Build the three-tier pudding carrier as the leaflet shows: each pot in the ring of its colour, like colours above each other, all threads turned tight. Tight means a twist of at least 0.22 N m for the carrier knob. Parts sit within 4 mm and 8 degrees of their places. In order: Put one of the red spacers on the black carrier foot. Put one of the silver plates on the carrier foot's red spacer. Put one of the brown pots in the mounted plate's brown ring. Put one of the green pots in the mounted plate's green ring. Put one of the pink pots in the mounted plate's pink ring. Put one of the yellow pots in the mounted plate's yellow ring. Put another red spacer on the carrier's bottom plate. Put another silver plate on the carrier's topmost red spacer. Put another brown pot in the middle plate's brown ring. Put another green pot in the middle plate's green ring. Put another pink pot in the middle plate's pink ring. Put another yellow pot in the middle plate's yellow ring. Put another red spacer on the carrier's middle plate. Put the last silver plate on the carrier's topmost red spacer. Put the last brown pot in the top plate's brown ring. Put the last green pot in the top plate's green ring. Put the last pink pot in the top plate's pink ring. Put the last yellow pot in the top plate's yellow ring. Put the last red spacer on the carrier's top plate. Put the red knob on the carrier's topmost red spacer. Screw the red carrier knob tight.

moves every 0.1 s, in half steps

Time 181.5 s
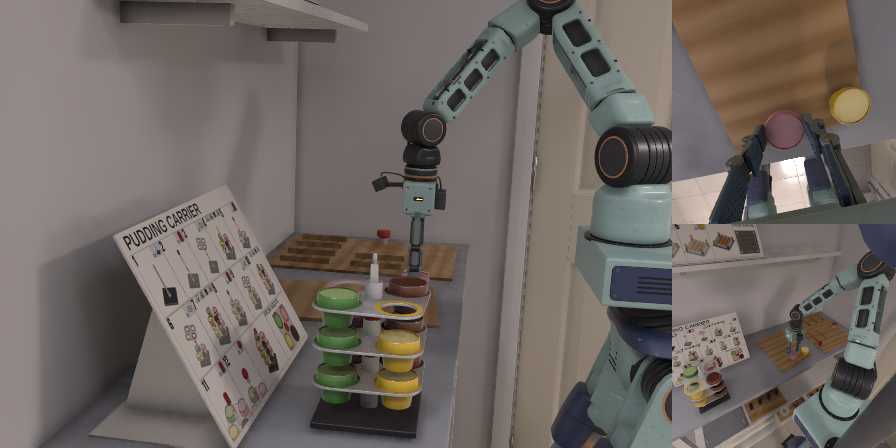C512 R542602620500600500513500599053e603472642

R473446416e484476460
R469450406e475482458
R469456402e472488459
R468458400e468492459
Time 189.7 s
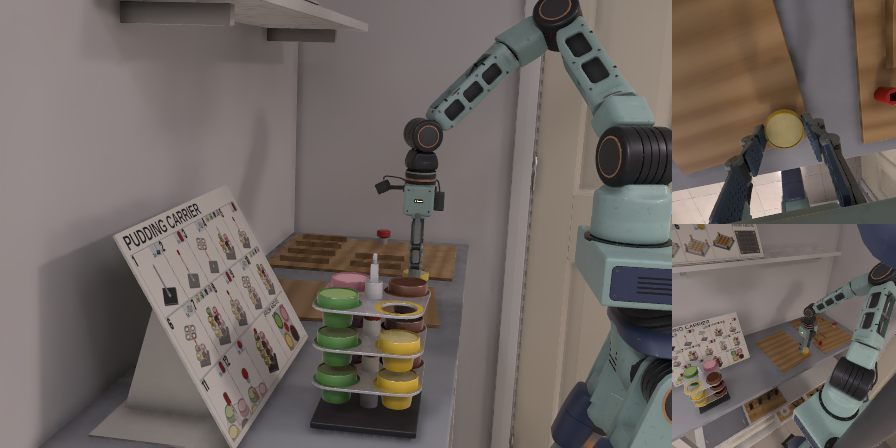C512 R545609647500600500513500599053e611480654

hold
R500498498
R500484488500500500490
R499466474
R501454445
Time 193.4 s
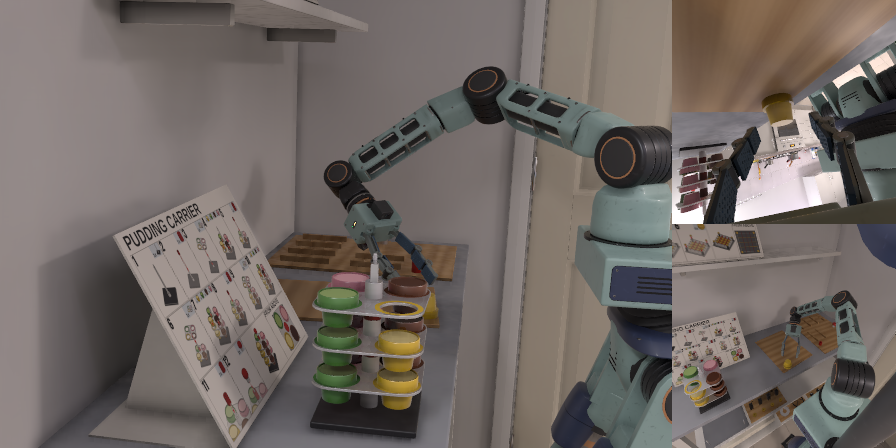C512 R541605616550554432581500559074e579518660

R496512511481518487500
R495508507488514490500
R496504503493508495500
R500502500496504499500e508516509
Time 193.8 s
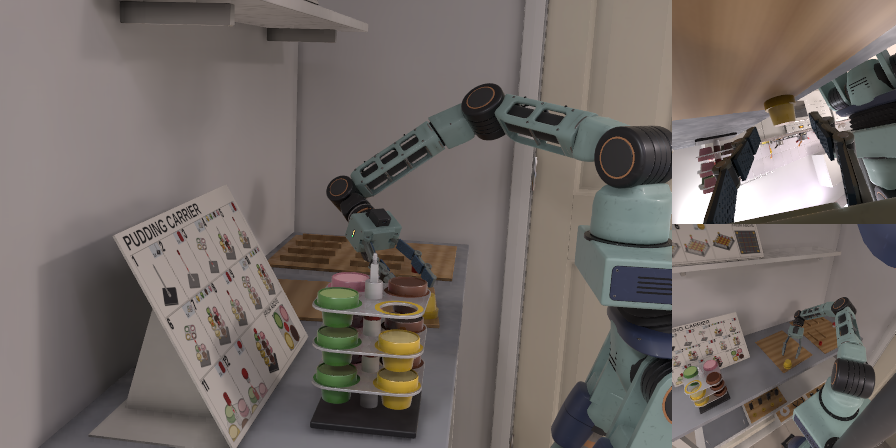C512 R540607618546544423586500551074e580526662

hold
hold
hold
R506512491
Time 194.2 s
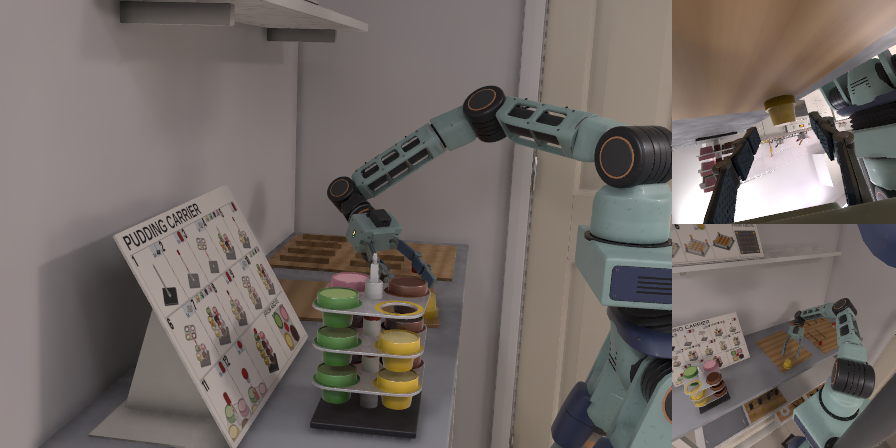C512 R540607618546544423586500551074e581527663

R512522479
R519530470
R518532468
R515528473
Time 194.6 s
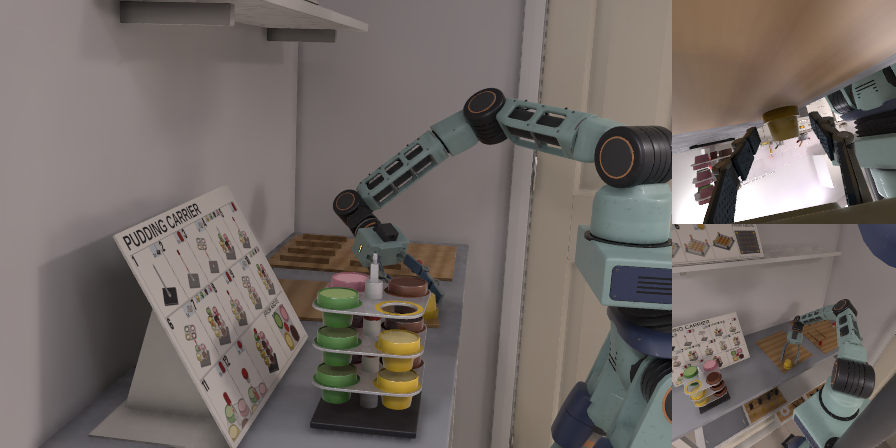C512 R544613611546544423586500551074e581528663

R511520482
R504510491
R502504498
hold
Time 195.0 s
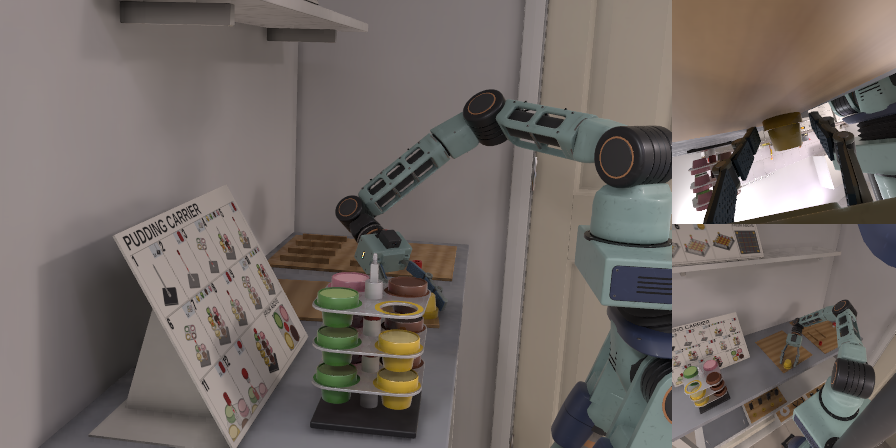C512 R545616609546544423586500551074e581529663

R500500500500500500472
hold
hold
hold
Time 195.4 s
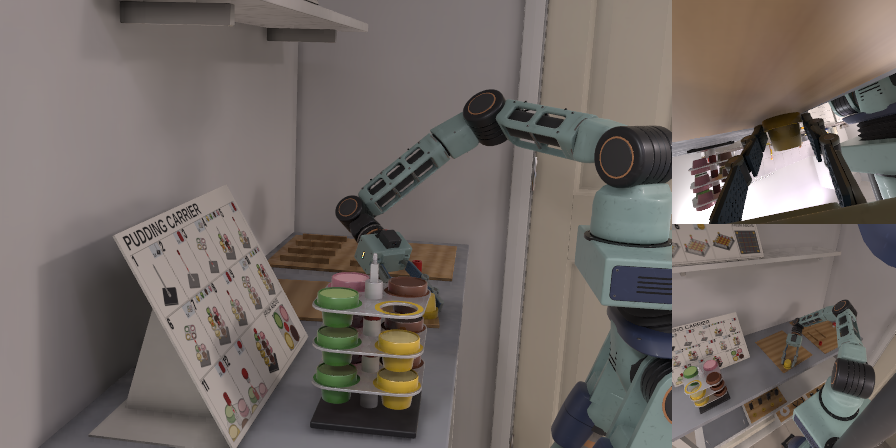C512 R545615609546544423586500551053e581529663

hold
hold
R500496500
R500480502502500500490
R496464503504500501500
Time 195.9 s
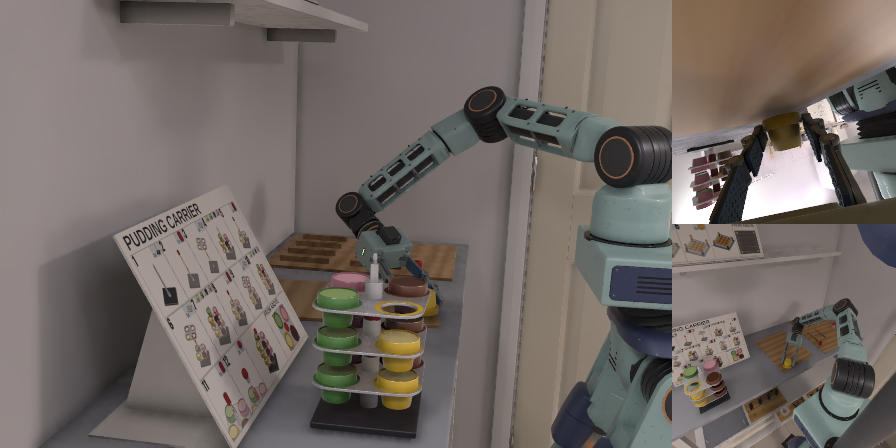C512 R545613610546545423586500551053e582528663

R489458504514502508500
R479462506521504514500e520432496
R473474509528506517500
R472488512530508517500
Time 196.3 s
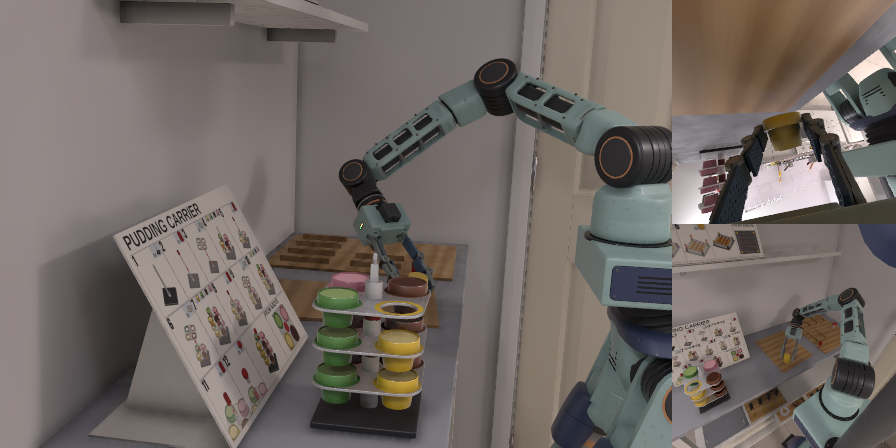C512 R540606611538562431588500548053e585513662

R472494512530508517500
R472494512530506517500
R472494512532506516500
R472494512532506516500
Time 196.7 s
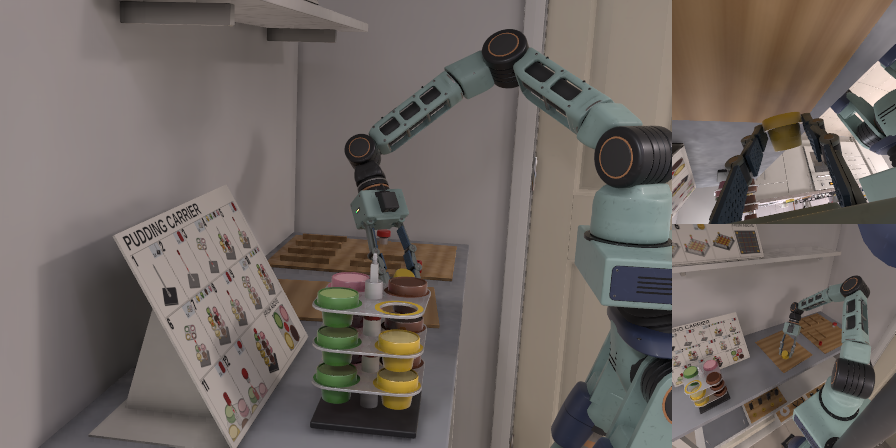C512 R534605614526581447590500544053e587499657

R474494511531506514500
R474494511533508514500
R472496512533506514500
R472496512533506514500e499450453
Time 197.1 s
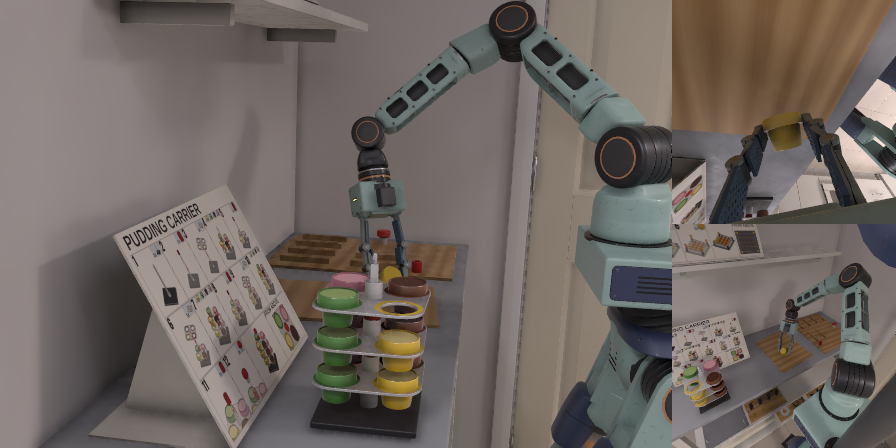C512 R528604616514594468592499539053e587486647

R472496512531506514500
R474496511533506514500
R472496512533506514500
R471498510533506514500
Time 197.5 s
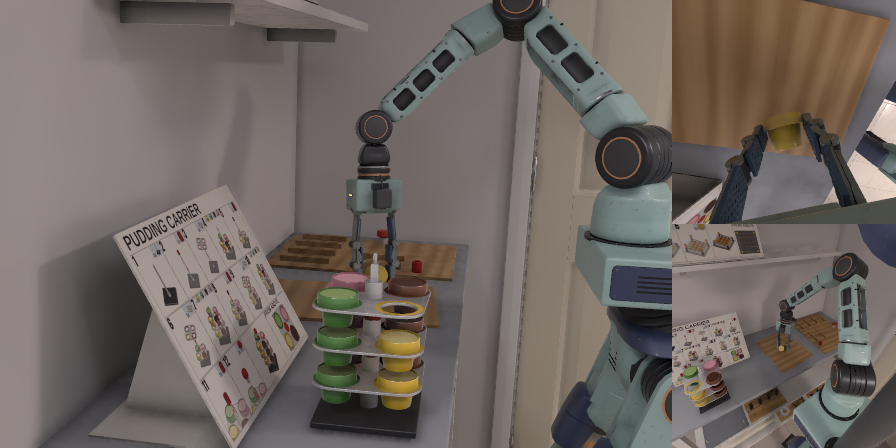C512 R522604619503600492594500534053e585476635

R474498511533508512500
R472498512535508512500
R472500512535506512500
R472500512535506512500
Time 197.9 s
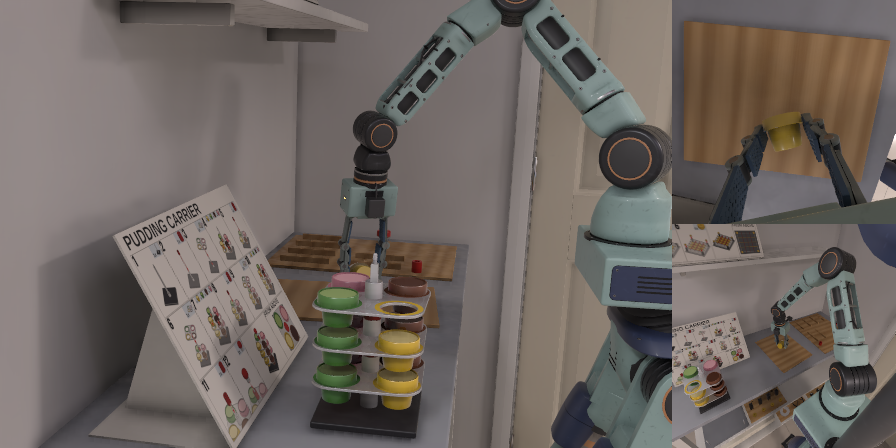C512 R516604622495598517596500529053e580471619

R474500511534506510500
R474500511534506510500e467506433
R472502512534506510500e465514436
R472502512536508509500e463520436
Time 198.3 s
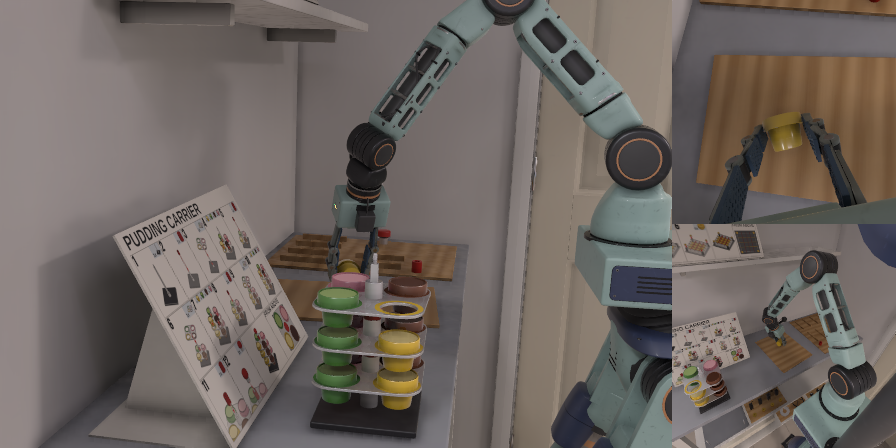C512 R510604625490590542597499525053e573472605

R474500511536508509500
R474502511536506509500
R476510511532506508500
R480518510528506507500
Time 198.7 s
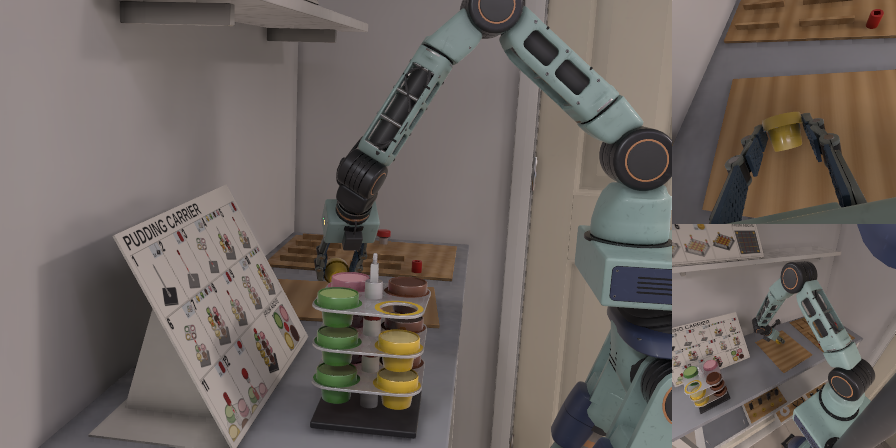C512 R504606627487576563598500519053e565479592

R487524507519502504500
R496526503
R500516500502500500500
hold
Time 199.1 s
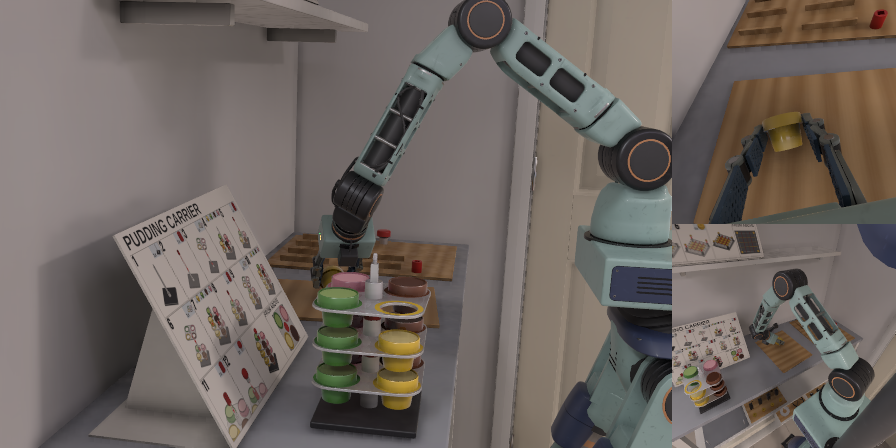C512 R503610628487572568598500519053e560485587

hold
hold
R500504500
R500508500
R500510500
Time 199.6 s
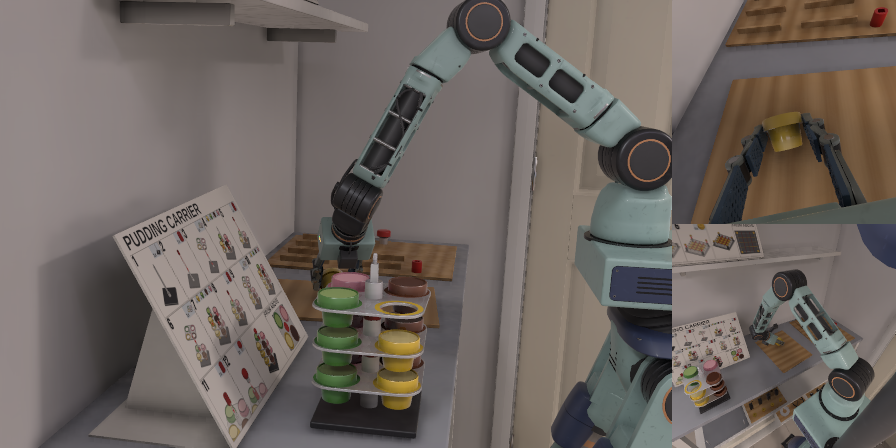C512 R503611628487572568598500519053e559486587

R500510500
R500510500
R500510500
R500510500
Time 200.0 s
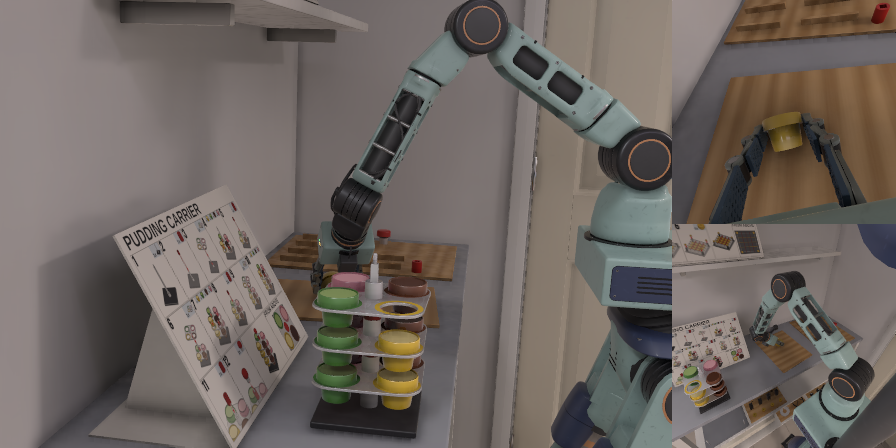C512 R503613628487572568598500519053e558488587

R500500500
hold
hold
hold
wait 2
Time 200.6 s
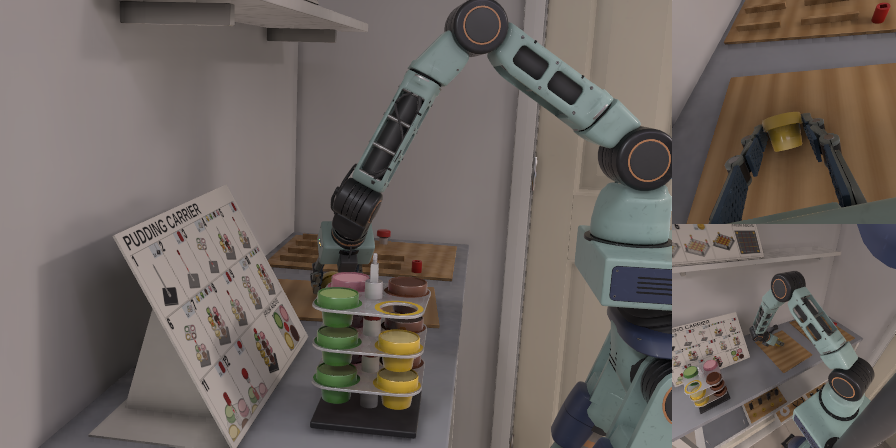C512 R503613628487572568598500519053e558487587

R500500500500500500521
hold
hold
hold
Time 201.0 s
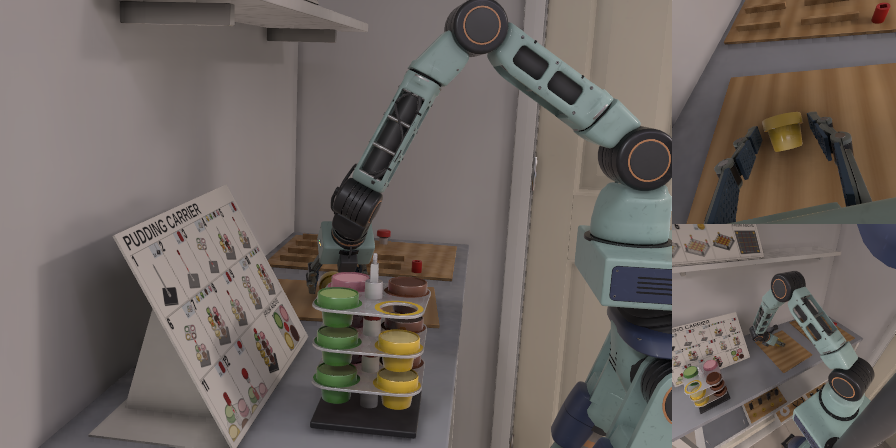C512 R503613628487572568598500519073e558487587

R500496500
R500478500498500500500
R500462502492500500500
R502468508479500496500
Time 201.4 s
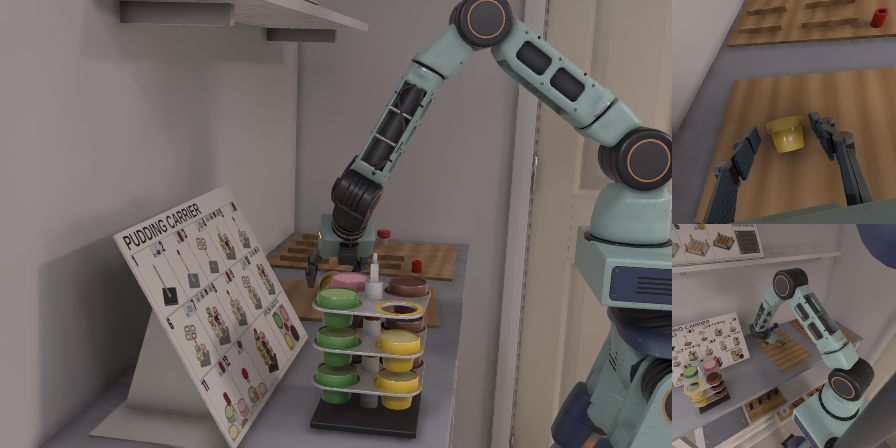C512 R503608627487574566598500519074e561484589

R500484512468500492500
R498492511464500493500
R498494511462500493500
R498494511462500491500
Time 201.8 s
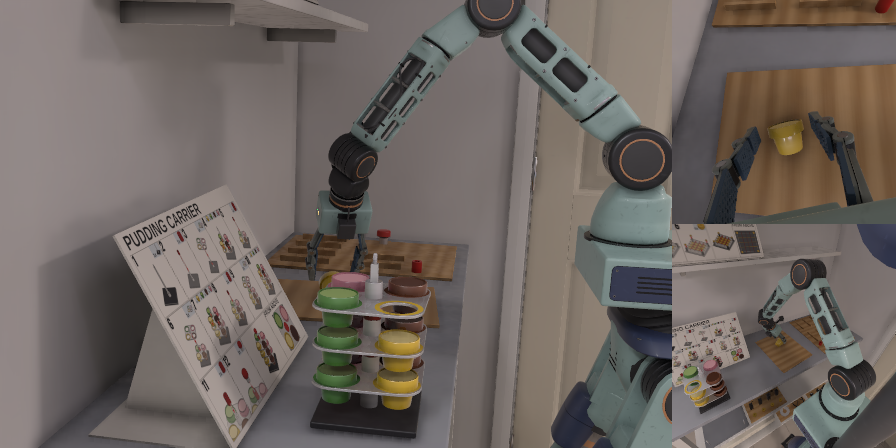C512 R503606630491589545598500519074e567478603

R498494511462500491500
R498494511462500493500e526508589
R500496510462500493500
R500498510462500491500
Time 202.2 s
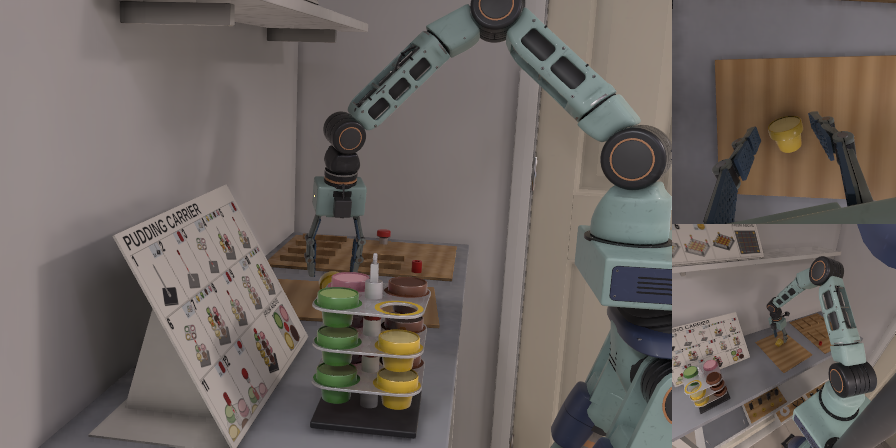C512 R503604632497598519598500519074e573479621

R498496509460500494500
R498496509460500494500
R500498512462500493500
R500500510462498493500
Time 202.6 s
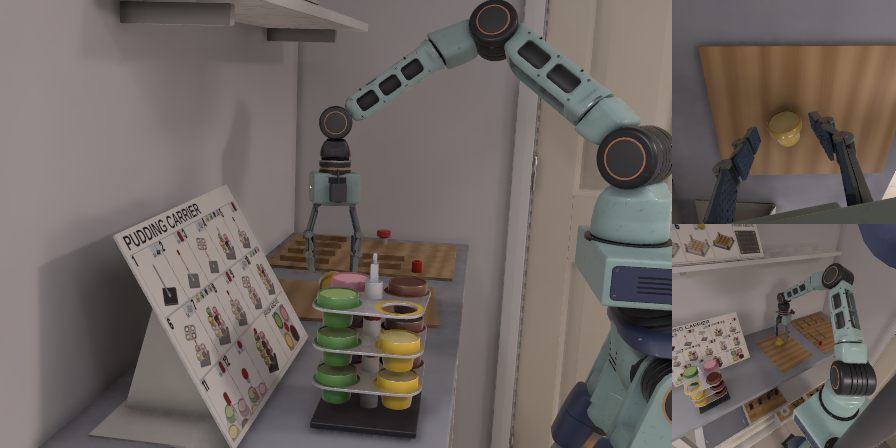C512 R502603634502599490598500519074e576487637

R500500508462500493500
R500500510462500491500e501572557
R498500511462500491500e498578551
R498500511462500493500
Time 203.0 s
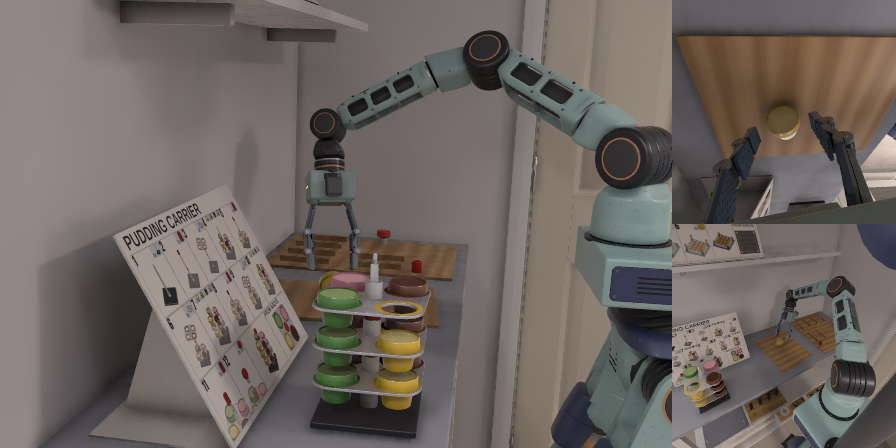C512 R502603636507592462598500519074e576502649

R500500508462500493500
R500500508466500492500
R500500508470500494500
R501500504478500494500
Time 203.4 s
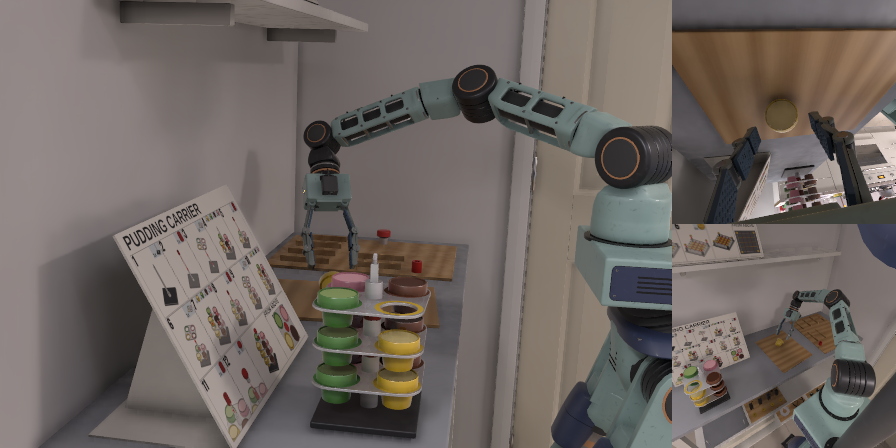C512 R501603638511579439598501519074e572519654

R500502502487500496500
R500502500494500499500
hold
R500500500
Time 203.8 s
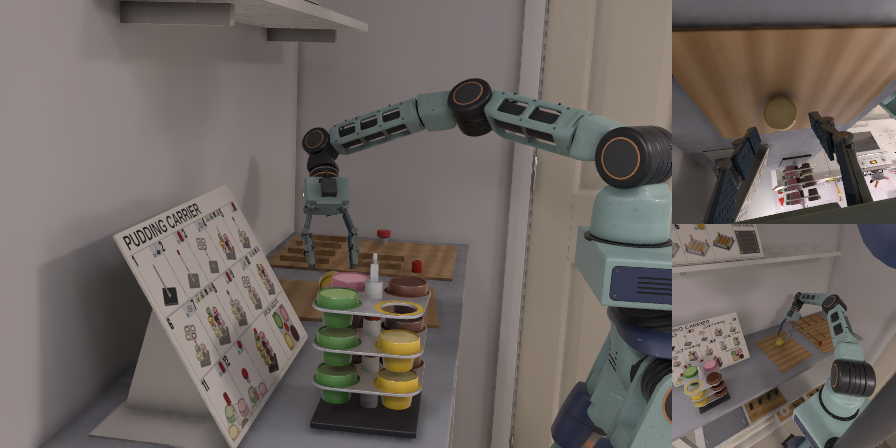C512 R501603638512574434598501519074e571524654

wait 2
R500502500
R499512496500502500500
R500524492500506500500
R500532492502506500500
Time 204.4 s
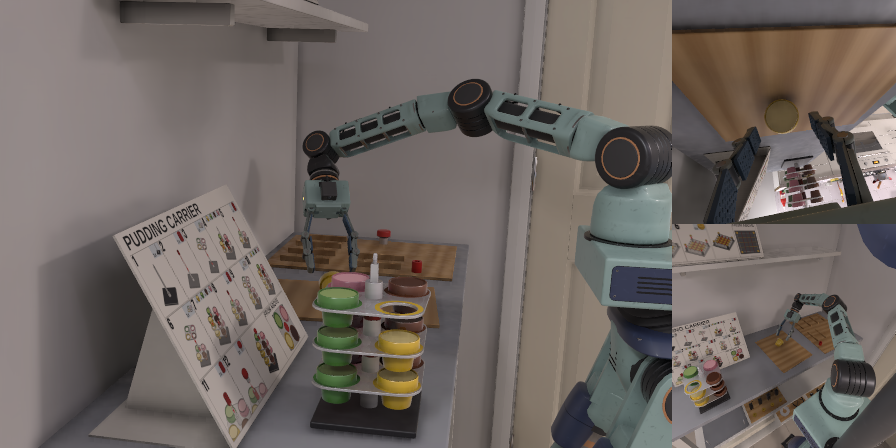C512 R501605637511574434598501517074e572524655

R500536492502506500500
R501530494
R502522498
R500510498
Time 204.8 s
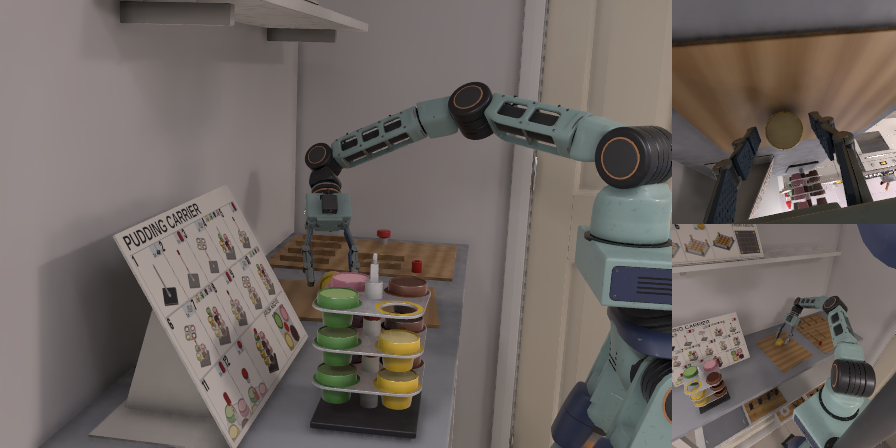C512 R502612636510575434599500515074e572526655

hold
R500500500
R500500502500500500472
hold
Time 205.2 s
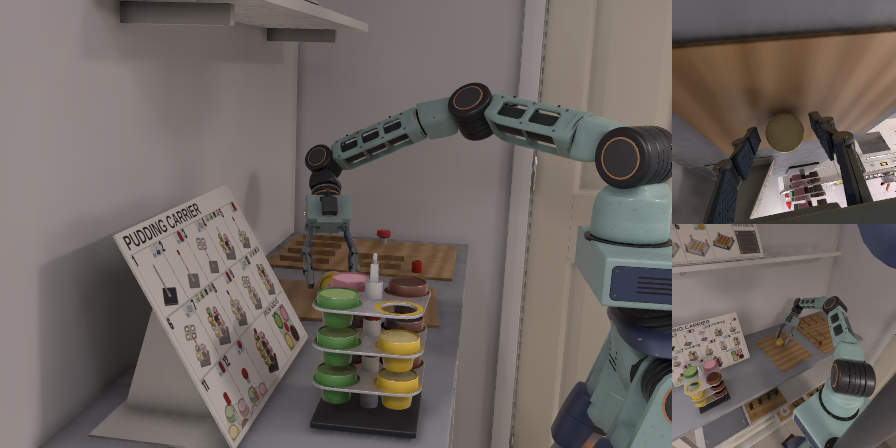C512 R501612636510575434599500515074e572526655

hold
hold
hold
hold
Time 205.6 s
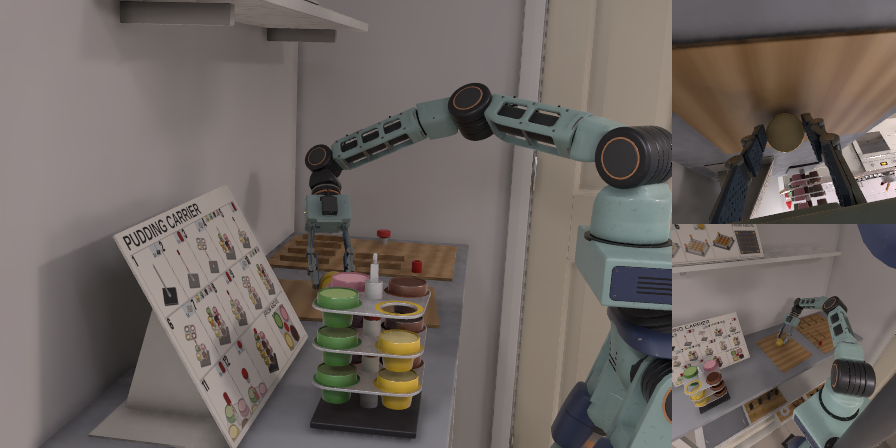C512 R501612636510575434599500515053e572526655

R502498498
R504482491502498500500
R508464480504498501490
R518450456511496502500e529422501
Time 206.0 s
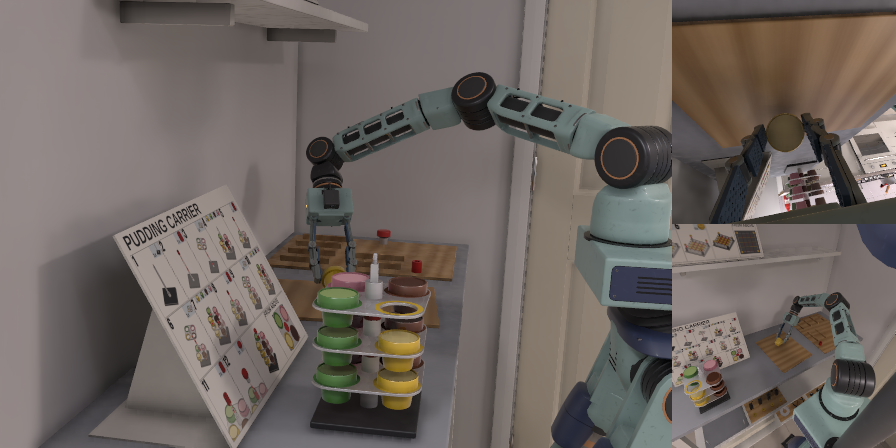C512 R503607632510577437599500516053e573521655

R530444433517492503500
R537442417521490504500
R542448412521492504500
R544454410521492504500
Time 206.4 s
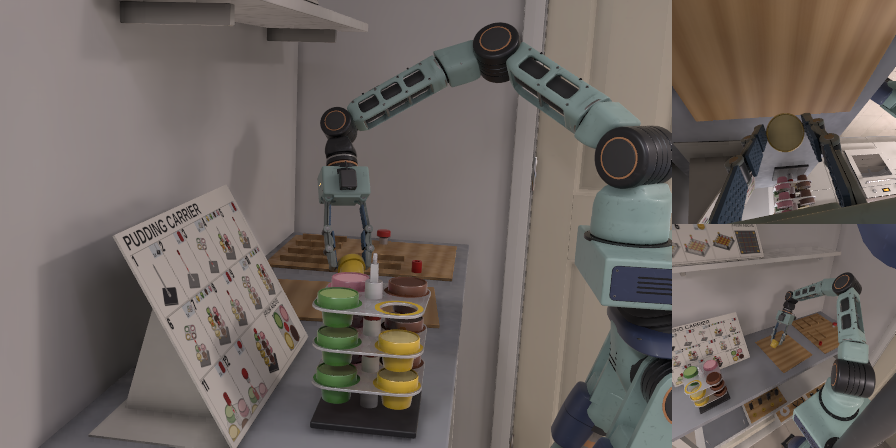C512 R511596614510586451598501522053e581496650

R542458410521490504500e524412446
R540460411521490504500
R541460408519490504500
R541460408520490506500
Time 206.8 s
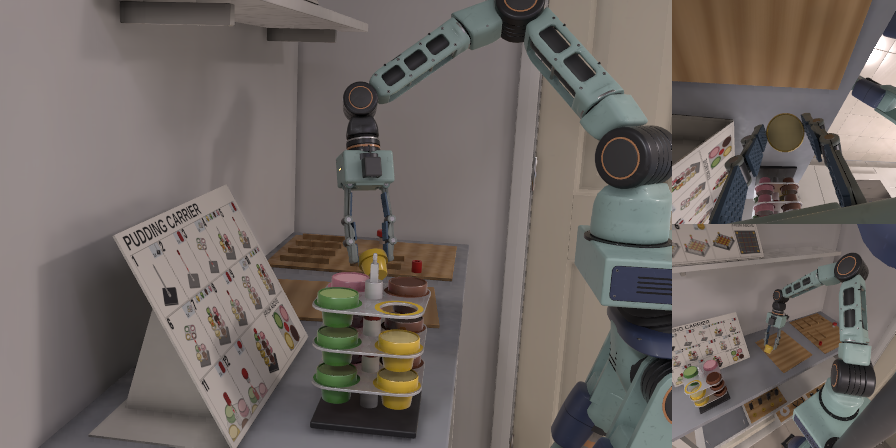C512 R520587594509594466596501529053e586477636

R541460408522490506500
R543458408522490506500
R541458408520490506500e531448419
R539458409520490506500e532458422
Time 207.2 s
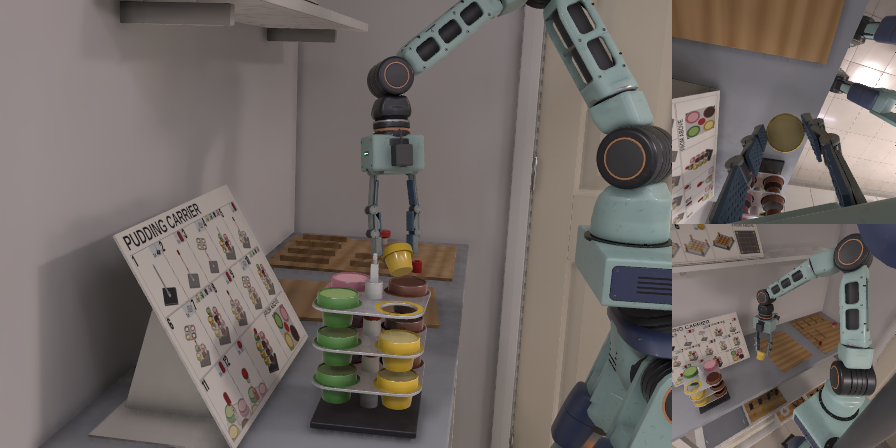C512 R529578574506598483593500536053e593462616

R537460407522492508500e530464423
R534460404522492508500
R528460403520490508500
R520460402520490510500
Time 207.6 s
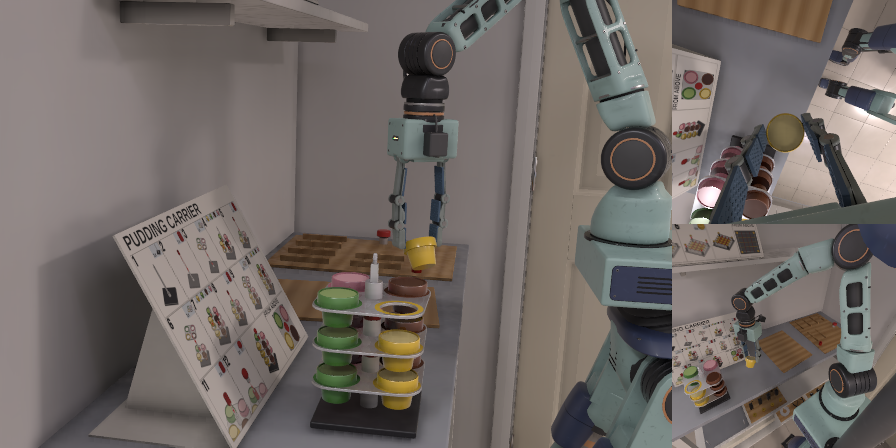C512 R536569553500600500591500542053e598456600

R511462402520490510500
R505462399520490510500
R497464401520490510500
R491466400519490513500e447528439
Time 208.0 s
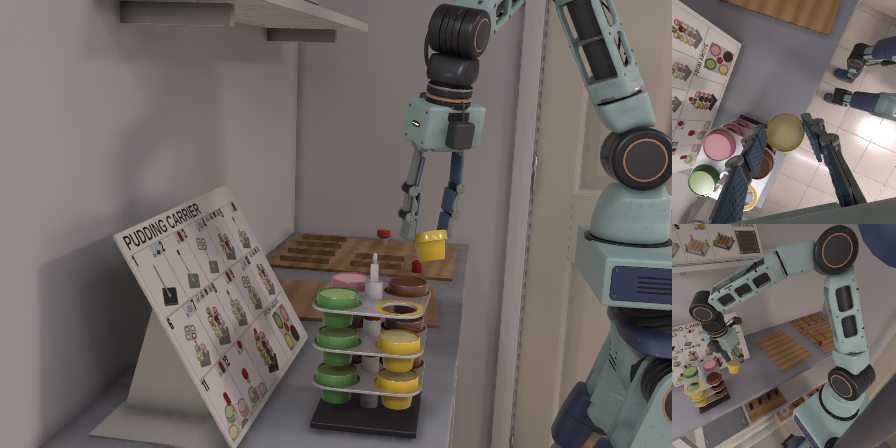C512 R536561531491598517587499549053e593458587

R484468397519490513500e443538430
R476470399519492513500e449544416
R472474398519492515500e455552405
R470484400519490515500e464558397
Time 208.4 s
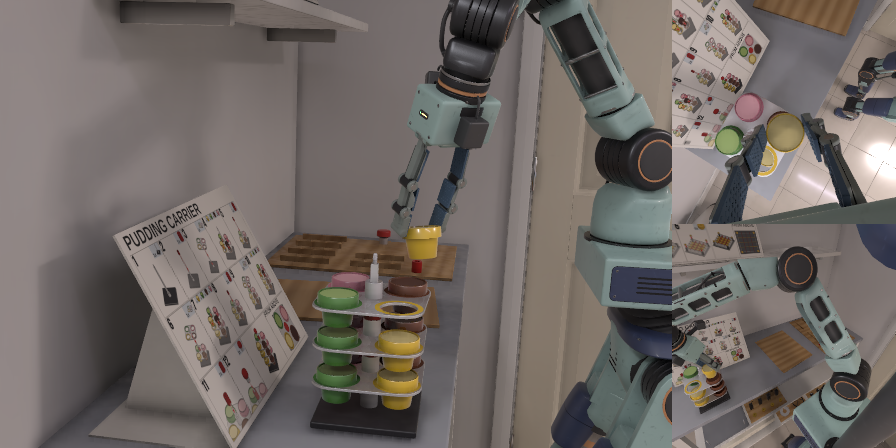C512 R531555509481593531584499555053e581468568

R471496402519490515500e473566391
R475522413515490513500e481566402
R481542432513492512500e489560421
R487544464
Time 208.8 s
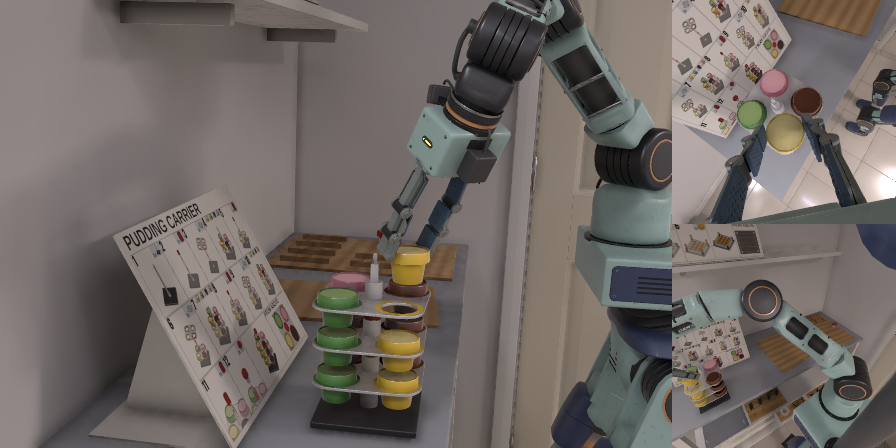C512 R526560492471587541581499559053e576483547

R493534487501496504500
R498518500
hold
hold
